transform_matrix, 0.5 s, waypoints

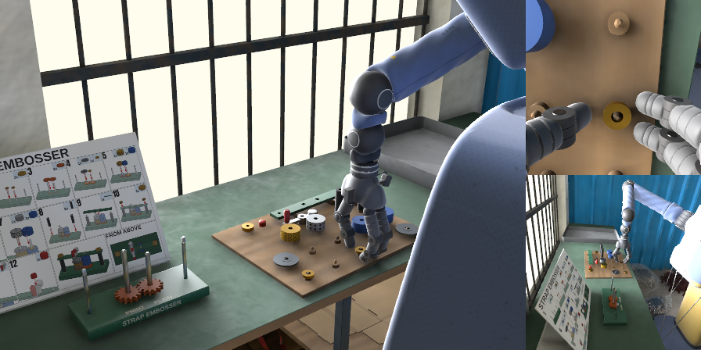R 537 -250 851, -1 0 -100, -100 9 1, 39, tips 0 -31 176, 15 30 178, -15 31 178. Camera -291 751 1581, 70 -60 -40, -65 -76 0
matrix: -0.093 -0.996 -0.005 0.537 -0.996 0.093 -0.001 -0.250 0.002 0.005 -1.000 0.851; gripper: 0.039; thumb: 0.000 -0.031 0.176; index: 0.015 0.030 0.178; middle: -0.015 0.031 0.178

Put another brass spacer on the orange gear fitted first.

matrix: -0.078 -0.997 -0.008 0.537 -0.997 0.078 0.000 -0.250 0.001 0.008 -1.000 0.850; gripper: 0.023; thumb: 0.000 -0.023 0.175; index: 0.015 0.023 0.177; middle: -0.015 0.024 0.177
